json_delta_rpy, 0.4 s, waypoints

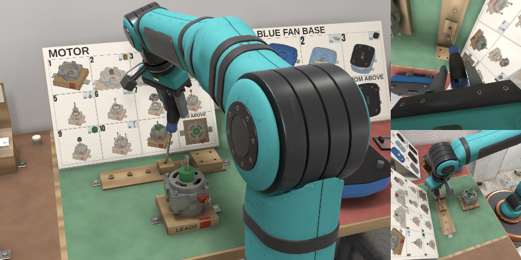R 697 -161 165, 11 -33 -94, 95 32 0, 42. Camera -180 280 655, 76 -43 -49, -48 -88 2

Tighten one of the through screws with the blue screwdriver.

{"arm": {"position": {"x": 0.8, "y": -3.5, "z": 4.8}, "rotation": {"roll": 32.1, "pitch": 10.2, "yaw": 2.9}}}
